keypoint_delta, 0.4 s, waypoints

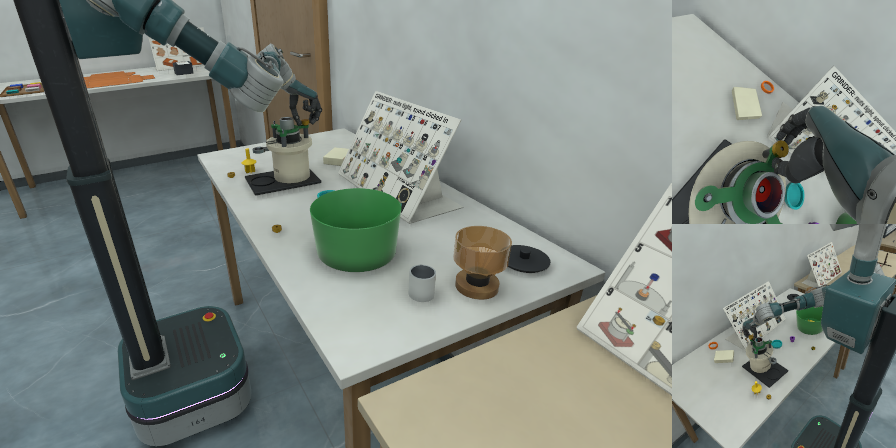R -115 396 1431, 0 100 -3, 90 1 44, 28, tips 13 25 124, 24 68 125, 6 68 125, -10 42 56, -22 42 51. Base. Camera 1333, -2 48 88, 100 4 0

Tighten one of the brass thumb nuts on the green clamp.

R500500498528499473472500531t501499500i500501500m500501500r500498506l500499504 B500500500
